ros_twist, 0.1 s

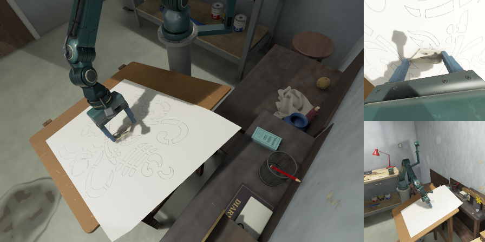R 452 -221 875, 22 22 -95, 71 -71 0, 83. Camera 819 -18 1478, -53 0 -85, 8 100 -5

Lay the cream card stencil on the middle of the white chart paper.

twist: {linear: {x: 0.004, y: 0.011, z: -0.045}, angular: {x: 0.00, y: 0.00, z: 0.00}}
gripper: {position: 0.081}
